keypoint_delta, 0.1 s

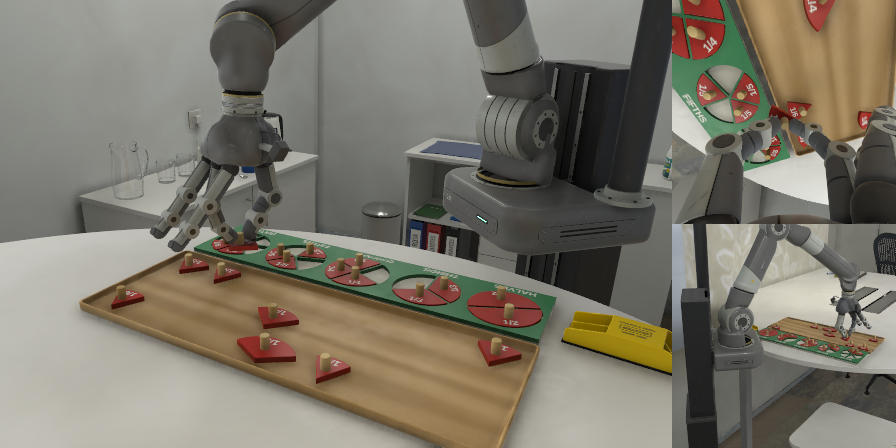R -143 313 812, -6 100 -4, -77 -7 -64, 9, tips 0 -16 176, 30 117 163, 0 16 178, -30 117 163. Base. Camera 393, 0 35 94, 100 -1 0

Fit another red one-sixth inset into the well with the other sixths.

R504500555495499492504501512t500502499i500504497m500497499r500504496 B500500500
